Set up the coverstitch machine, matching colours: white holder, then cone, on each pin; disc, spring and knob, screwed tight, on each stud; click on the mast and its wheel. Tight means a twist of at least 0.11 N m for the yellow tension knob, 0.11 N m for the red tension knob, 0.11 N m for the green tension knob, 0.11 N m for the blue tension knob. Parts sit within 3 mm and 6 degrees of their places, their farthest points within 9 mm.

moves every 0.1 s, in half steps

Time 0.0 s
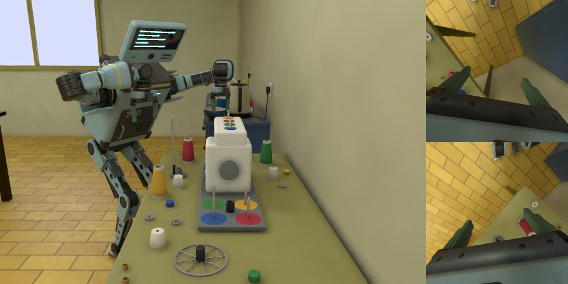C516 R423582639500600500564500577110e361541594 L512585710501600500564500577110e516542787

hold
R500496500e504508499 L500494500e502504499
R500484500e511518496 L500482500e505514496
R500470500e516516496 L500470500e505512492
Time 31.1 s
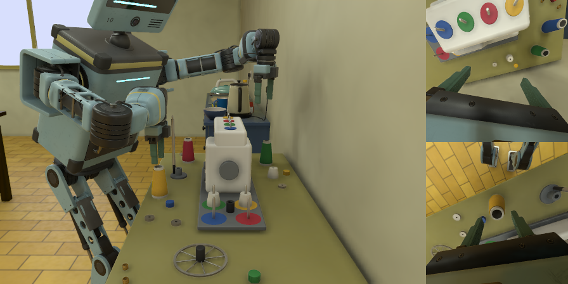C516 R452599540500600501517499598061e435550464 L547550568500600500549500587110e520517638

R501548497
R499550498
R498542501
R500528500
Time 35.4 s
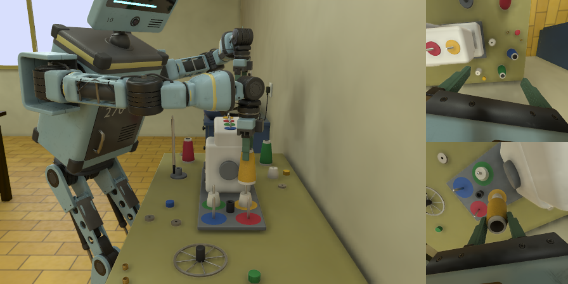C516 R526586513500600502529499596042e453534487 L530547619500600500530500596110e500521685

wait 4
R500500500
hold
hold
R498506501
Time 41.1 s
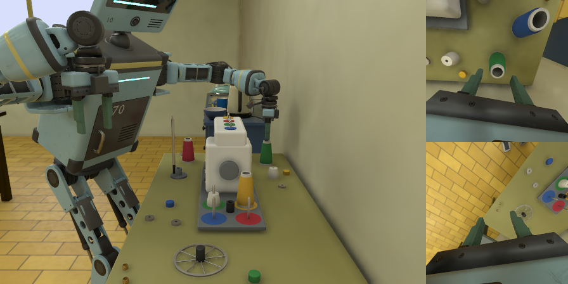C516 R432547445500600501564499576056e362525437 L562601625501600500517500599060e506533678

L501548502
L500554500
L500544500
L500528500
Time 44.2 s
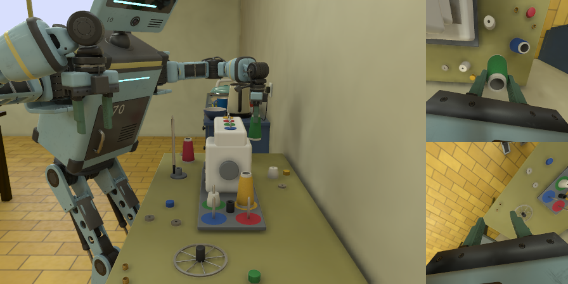C516 R433548445500600501564500576056e362525437 L548581622500600500517500599042e501529684

B500499501
B499495504
B497490508
B496484511
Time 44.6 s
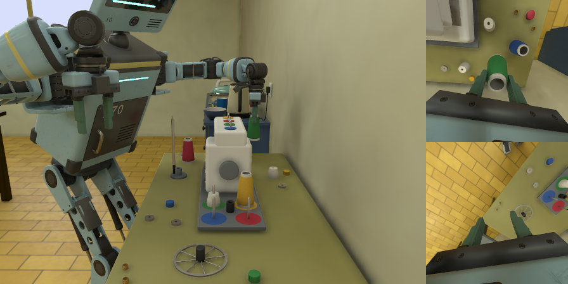C516 R433547444500600500563500578056e362525435 L546581623500600500515500599042e499529684

B496478515
B495474518
B495471521
B494468524
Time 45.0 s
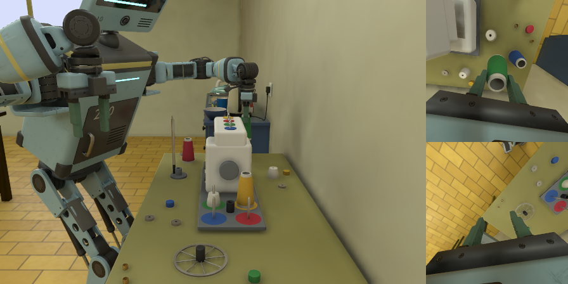C516 R433547437500600501559500581056e363525425 L536581622500600500509500600042e486529681

B494466525
B493464526
L499498498 B493463527
B493464527
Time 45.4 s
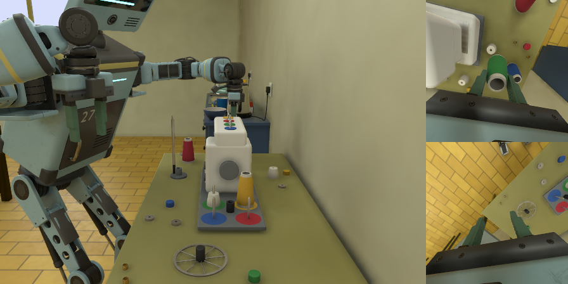C516 R434547428500600501552500585056e366525411 L521581621500600500501500600042e468529676

B494465525
B494468523
B494471521
B495474519
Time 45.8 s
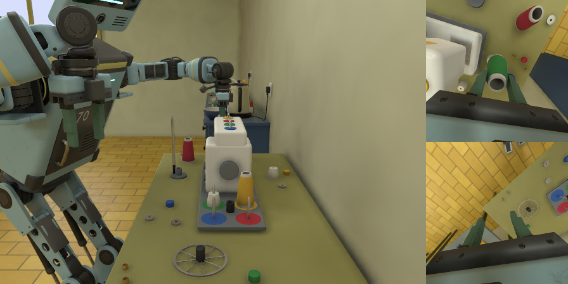C516 R436548420500600501546499589056e369525398 L510581619500600500494500600042e452529669

B496478516
B497483513
B498489509
B499494504
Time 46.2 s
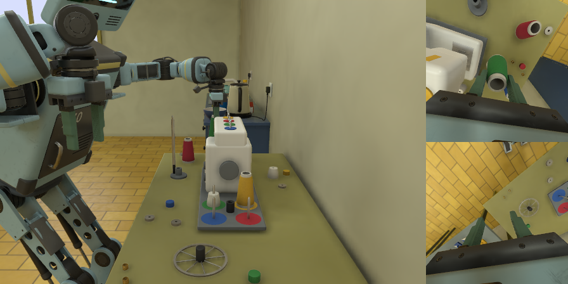C516 R437548416500600501543499590056e371525391 L504581617500600500491500600042e443529665

hold
hold
hold
hold
hold
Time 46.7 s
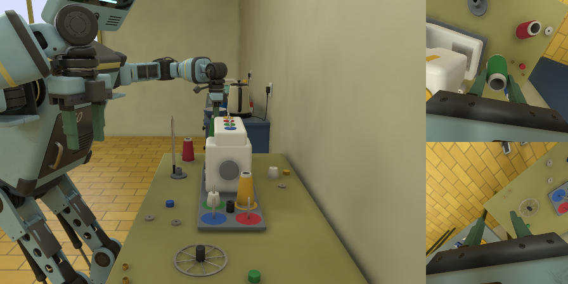C516 R437547417500600501543500590056e371525391 L504581617500600500491500600042e443529665

L500480500500502500500
L500456500
L500432496500504500500
L499418492500506500500
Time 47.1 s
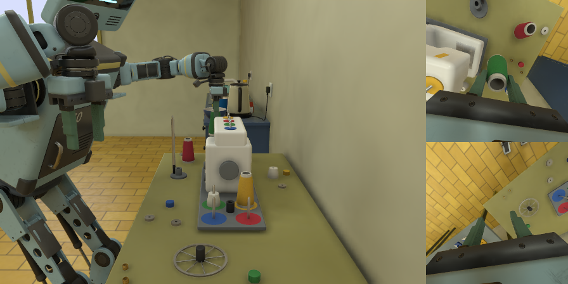C516 R437547417500600501543500590056e371525391 L504573617500600500493500600042e444527665

L496404484500506500500
L495400476500506500500
L495400463500506500500e531466474
Re497496499 L492408450502508499500e532460467
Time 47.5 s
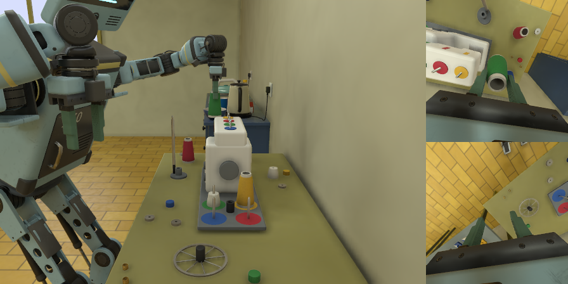C516 R437547417500600501543500590056e371525391 L503551612500600500498500600042e448521661

L488422434502508499500e533454462
L485438420501506502500e533444456
L482452406498506501500e531444452
L482470400500506500500e530448448
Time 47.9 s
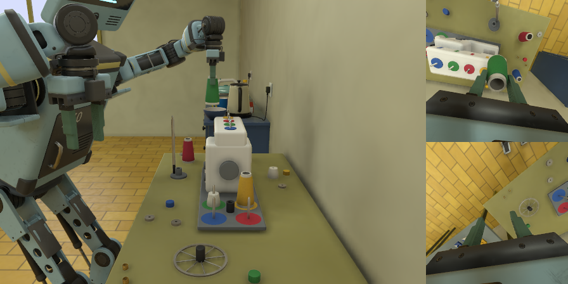C516 R437547417500600500543500590056e371524391 L500537594500600500503500600042e455510651

L482488398500508500500e532458443
L481498396498508501500e532466441
L481506396498506501500
L483508396500506500500
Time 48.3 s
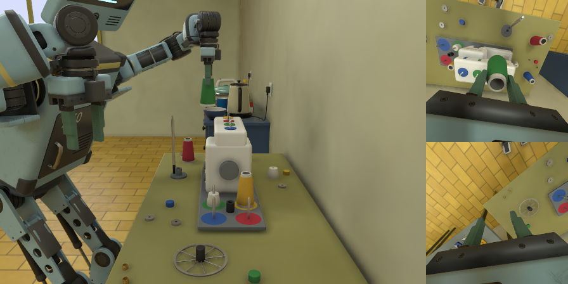C516 R437548417500600500543500590056e371524391 L496535575500600501508499600042e463502638

L484510393500508500500
L488512393498508501500
L493510394498506501500e528488415
L495510393500506500500e522484409
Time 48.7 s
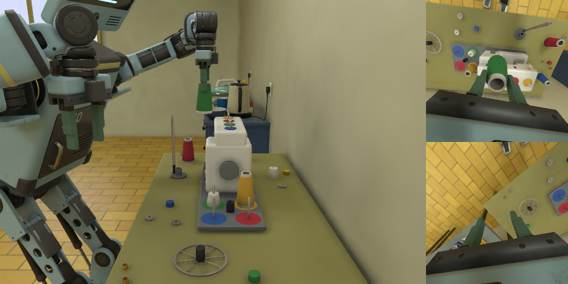C516 R437547417500600500543500590056e371524391 L493538548500600500513500599042e470500620

L501508393499506498500e519490406
L510512394499508498500e515496401
L522520398498508501500
L532534407498506501500
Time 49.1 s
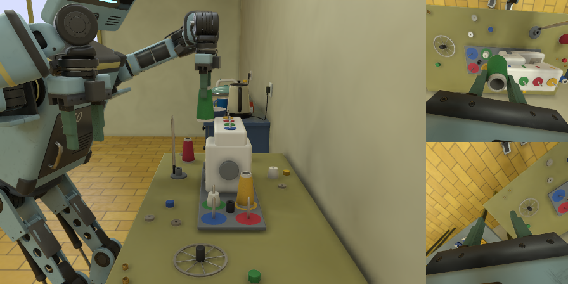C516 R437547417500600500543500590056e371524391 L495541525500600501519499598042e474499598

L531558427499506498500
L524584449499508498500
L516600468499508498500
L510606481500506500500
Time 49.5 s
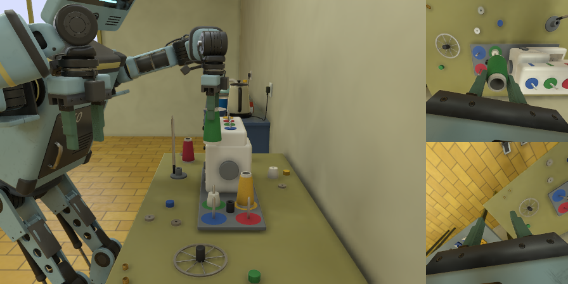C516 R437547417500600501543500590056e371524391 L501558513501600501524499597042e476508586

L507604489498506501500
L504600494498506501500
L501588497499506498500
L499572498
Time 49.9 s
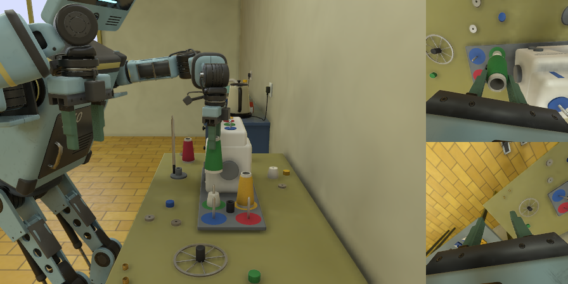C516 R437547417500600501543500590056e371524391 L502579511501600500528500596042e478520585

L500548500500502500500
L499532503
L500514500
hold
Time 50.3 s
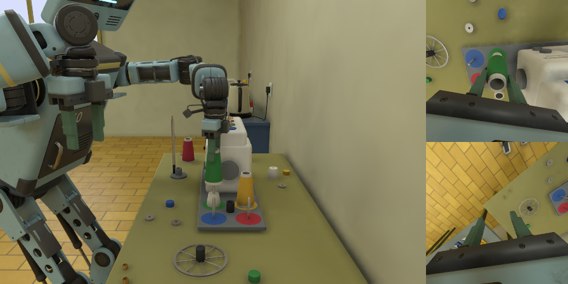C516 R437547417500600501543500590056e371524391 L502587511501600500529500596042e479524585

L500498500
hold
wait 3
L501504502
L501508502
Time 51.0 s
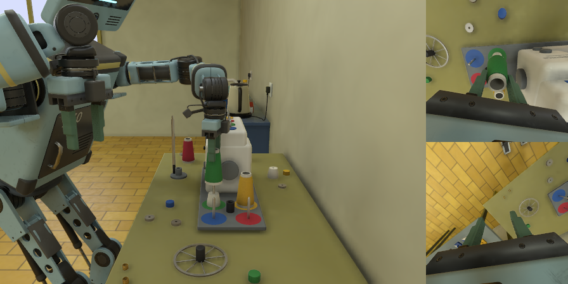C516 R437547417500600501543500590056e371524391 L502587511501600500529500596042e479524585

L501512502
L500514500
L500522500
L500530500
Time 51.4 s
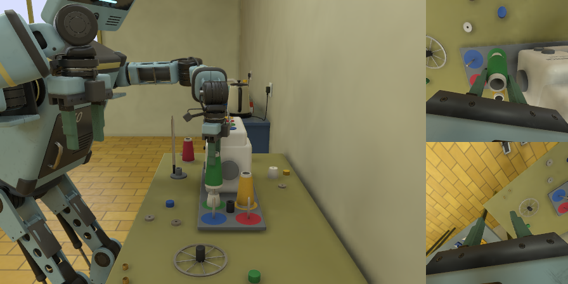C516 R437547417500600501543500590056e371524391 L502591511501600500529499596042e479526585

L500540500
L499548498
L498552501
L498548501
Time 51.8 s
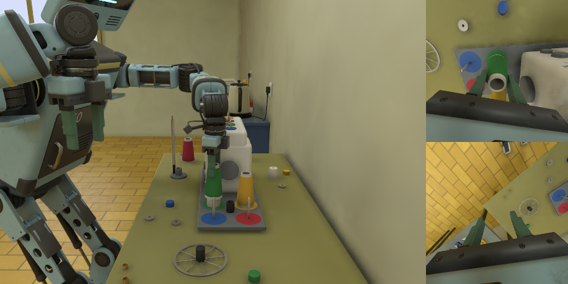C516 R437548417500600501543500590056e371524391 L502601511501600500529499596042e479531584

L500536500
L499524498
L500512500
hold
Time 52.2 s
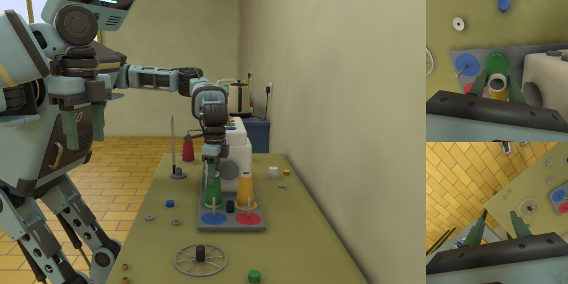C516 R437547417500600501543500590056e371524391 L502607511501600500529499596042e478535583

hold
hold
L500500500500500500514
hold
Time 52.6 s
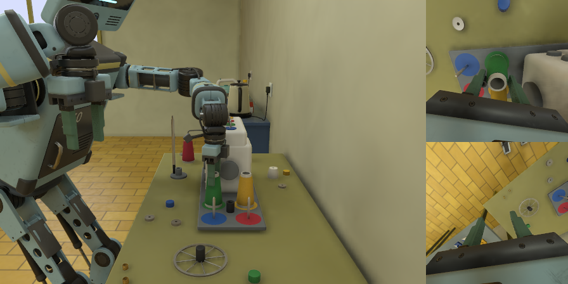C516 R437547417500600501543500590056e371524391 L502607511501600500529499596056e478535583

hold
hold
L500488500
L500470500
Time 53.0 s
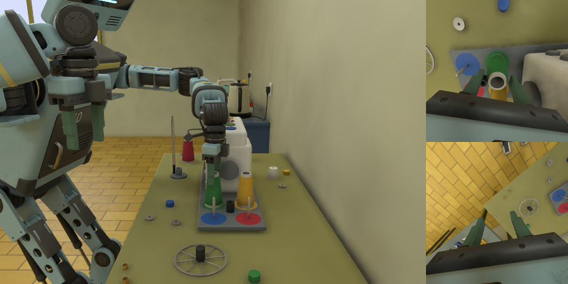C516 R437548417500600501543500590056e371524391 L502605511501600500529499596056e478534583

L500446500
L500424500
L500408500
L500400500
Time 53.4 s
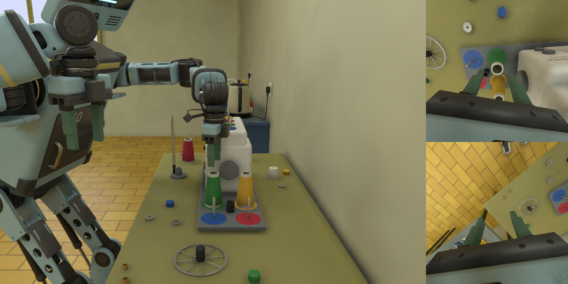C516 R437547417500600501543500590056e371524391 L502591511501600500529500596056e479526585

L501394504
L503394508
L505402526e494446524
L507418555500498500500e495450551
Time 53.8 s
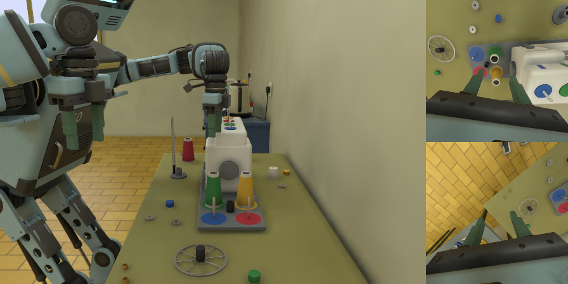C516 R437547416500600501543499590056e371524391 L502566515501600500529500596056e478515588

L513442581500496500500
L514468597500494500500
L517482604500492500500
L516488607501490502500
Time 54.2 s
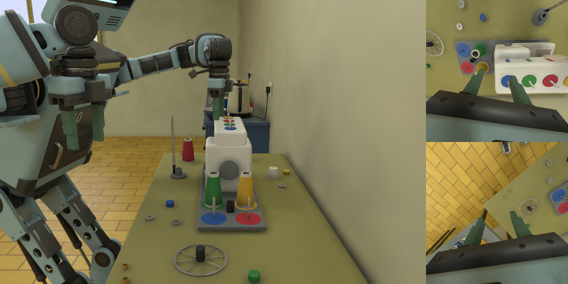C516 R437547417500600501543499590056e371524391 L506559537501600500524500597056e477510606

L515490605503490501500
L515490605502492499500e478500585
L518490606500492500500e473498582
L517490604500492500500e469498578
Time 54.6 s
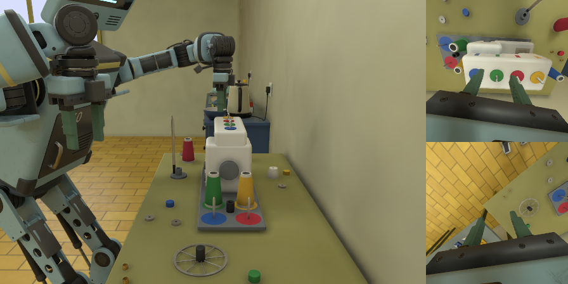C516 R437548417500600501543499590056e371524391 L509556560501600500517500598056e472510625

L516492607502490499500
L515488605502490499500
L515490605501492502500
L517490604501492502500
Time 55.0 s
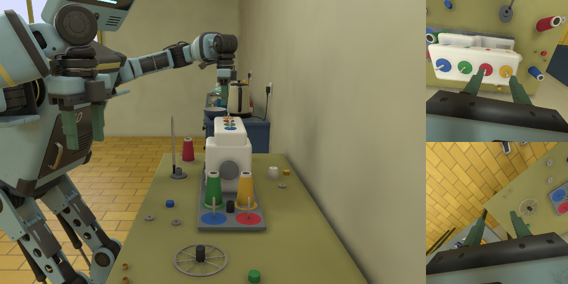C516 R437547417500600501543499590056e371524391 L512554583501600500511500599056e464512641

L518490606500490500500
L516490607502490499500e461506551
L516506601502494499500e465506543
L515532593500496500500
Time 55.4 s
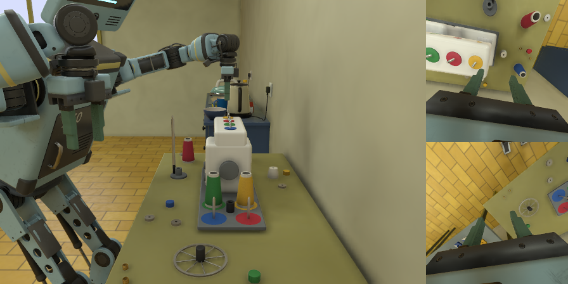C516 R437547417500600501543499590056e371524391 L516554606501600500505500600056e456514652

L511562571500496500500
L506588538
L503602514
L501608502
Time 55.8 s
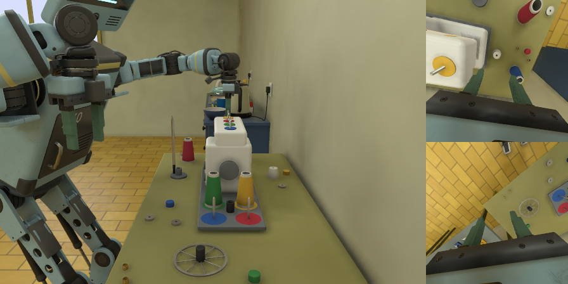C516 R437548417500600501543500590056e371524391 L517574614501600501504499600056e453522657

L499606498
L499606498e504526499
L500606500e505524496
L500606500e508528493
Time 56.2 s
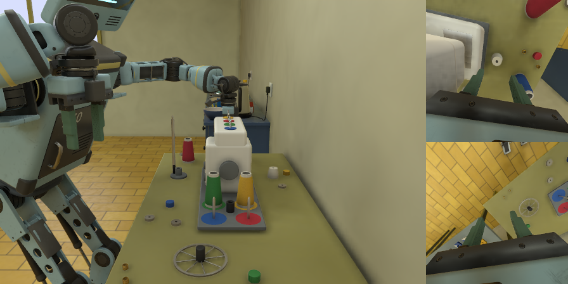C516 R437547417500600501543500590056e371524391 L517598614501600501504499600056e453528657

L499596498e511528490
L499580498
L500560500
L498540501
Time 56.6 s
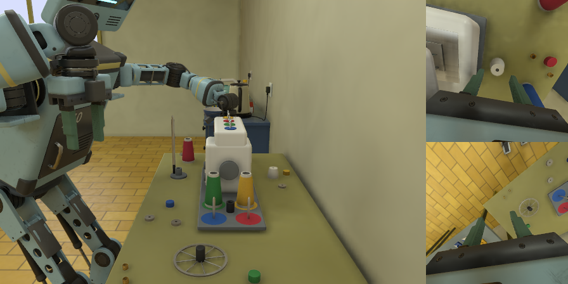C516 R437547417500600501543500590056e371524391 L517614614501600501504499600056e456534655

L500522500
L500508500
hold
hold
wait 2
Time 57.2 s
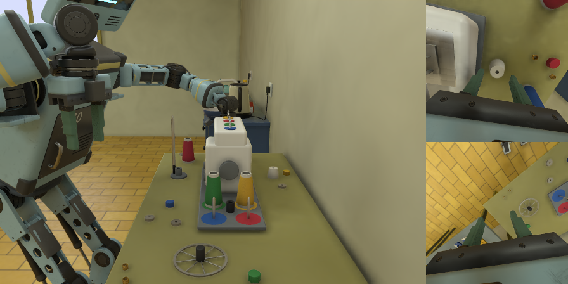C516 R437547417500600501543500590056e371524391 L517616614501600501504499600056e456535654

hold
hold
L503516501
L503530501
L503540501
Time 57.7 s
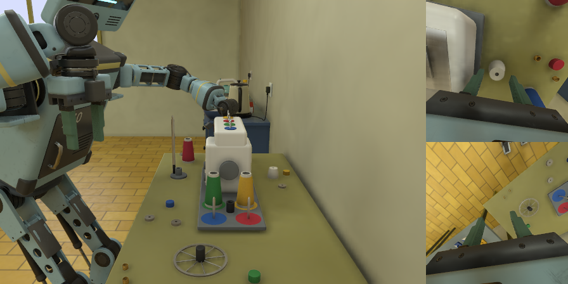C516 R437547417500600501543500590056e371524391 L517620614501600501504499600056e456536653

L502540499
L500534500
L500522500
L500510500
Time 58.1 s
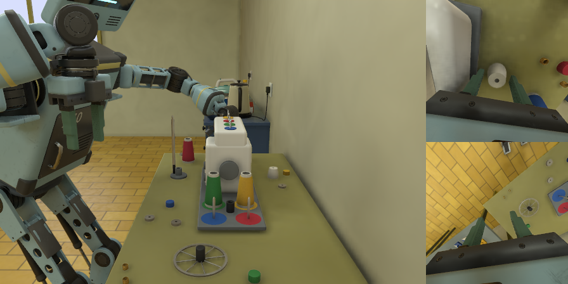C516 R437547417500600501543500590056e371524391 L517626614501600501504499600056e458539652

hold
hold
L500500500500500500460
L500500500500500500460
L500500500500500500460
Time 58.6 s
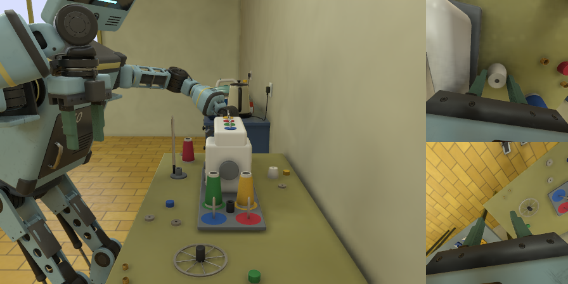C516 R437547417500600501543500590056e371524391 L517626614501600501504499600039e458539652

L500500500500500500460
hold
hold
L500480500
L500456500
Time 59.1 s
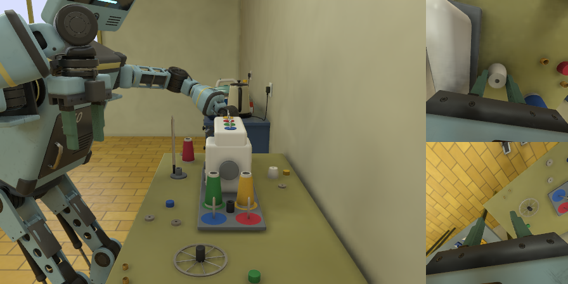C516 R437548417500600501543500590056e371524391 L517625614501600501504499600038e457538652

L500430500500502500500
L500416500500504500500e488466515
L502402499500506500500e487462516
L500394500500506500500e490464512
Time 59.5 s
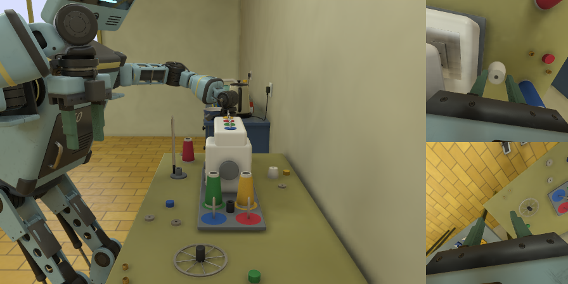C516 R437547417500600501543500590056e371524391 L517607614502600501507499600039e455532656

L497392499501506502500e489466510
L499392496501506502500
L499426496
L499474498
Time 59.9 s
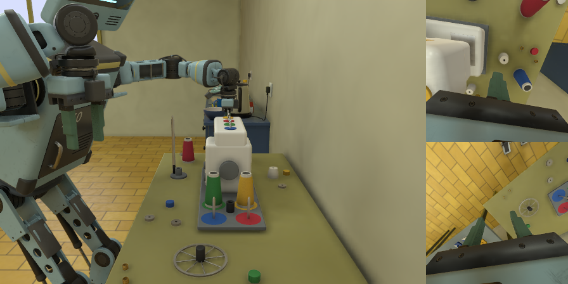C516 R437547417500600501543499590056e371524391 L517586613501600501510499599000e453525657

L500498500
hold
R500500500 L501502502500500500540
L502508516500496500540
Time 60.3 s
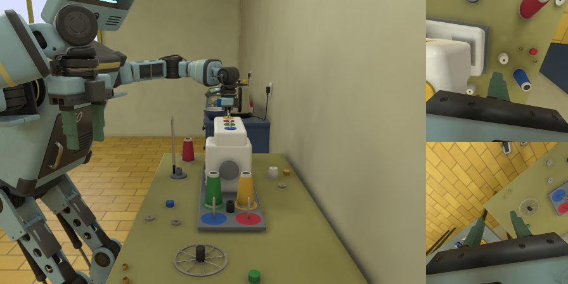C516 R437548417500600501543500590056e371524391 L517585613501600501510499599000e453525657

L505520530500492500540
L505544530500490500540
L504568522500486500528
L503584514500484500500
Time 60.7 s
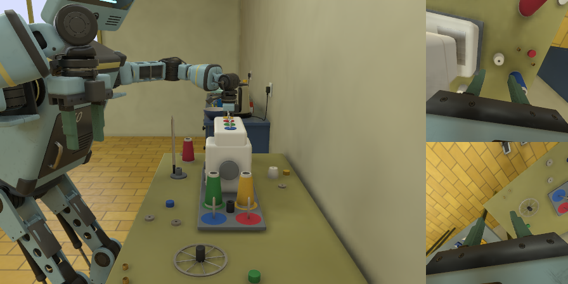C516 R437548417500600501543500590056e371524391 L518595619501600501503499600055e452528658

L501588508500484500500
L500580504499486498500
L500566500499488498500
L500544500
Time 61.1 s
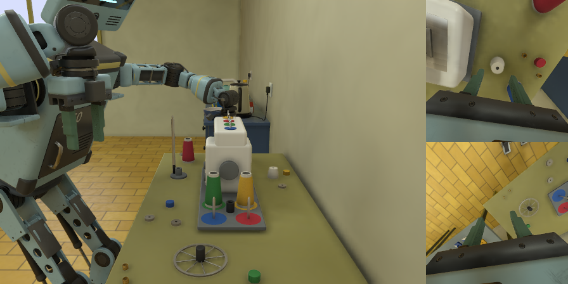C516 R437548417500600501543500590056e371524391 L518612620501600501492499600055e453534657

L500528500500498500500
L500514500
hold
hold
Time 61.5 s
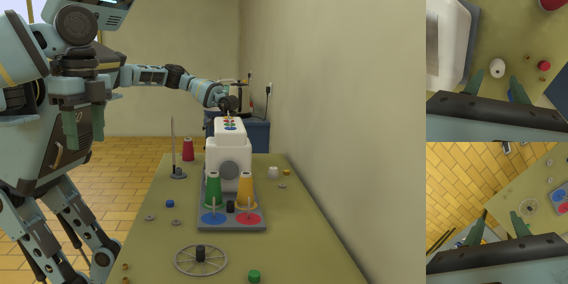C516 R437548417500600501543500590056e371524391 L518616620501600501491499600055e454536656

hold
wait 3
L501514502e503498497
L499530503e506502493
L499540503
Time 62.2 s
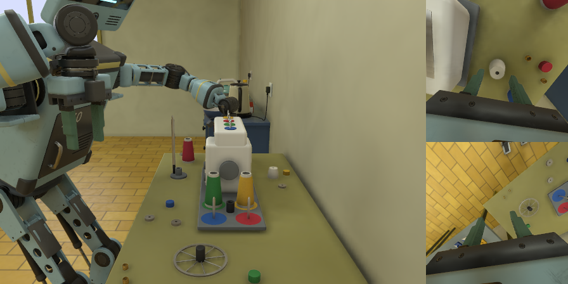C516 R437547417500600501543500590056e371524391 L518618621501600501491499600055e454536655

L498540501
L500532500
L500522500
L500512500
